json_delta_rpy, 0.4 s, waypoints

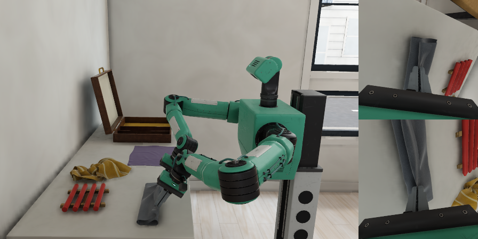R 520 67 58, 54 1 -84, 84 0 54, 2. L 522 246 57, 54 0 -84, 84 0 54, 2. Base. Camera 465 1367 686, -2 -97 -25, -100 1 2

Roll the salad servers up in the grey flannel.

{"right": {"position": {"x": -2.2, "y": -0.4, "z": -0.9}, "rotation": {"roll": -0.2, "pitch": -0.4, "yaw": 0.0}, "grip": 0.00}, "left": {"position": {"x": -3.1, "y": 0.4, "z": -1.0}, "rotation": {"roll": -0.2, "pitch": -0.4, "yaw": 0.0}, "grip": 0.05}, "base": {"forward": 0.1, "left": -0.1, "turn_left": 0.0}}
